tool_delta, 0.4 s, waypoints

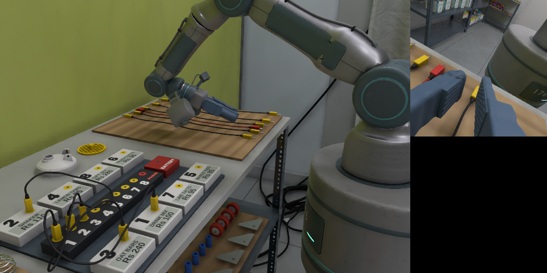R 86 351 1075, 90 38 -21, -19 -10 -98, 18. Base. Camera 1283, 0 36 93, 100 0 0

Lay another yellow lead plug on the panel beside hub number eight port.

R471515556472497512500 B500500500
